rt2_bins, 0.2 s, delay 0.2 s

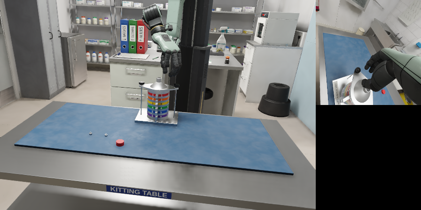R 444 212 245, 1 -1 -100, 32 95 -1, 33, tips 19 30 149, 31 82 150, 8 82 150, -13 48 79. Base. Camera 1317 778 510, -75 -53 -38, -59 81 4

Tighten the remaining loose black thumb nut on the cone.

0 125 135 113 128 128 176 183 128 128 128 128 128 128 128 128 128 128 128 128 128 128 128
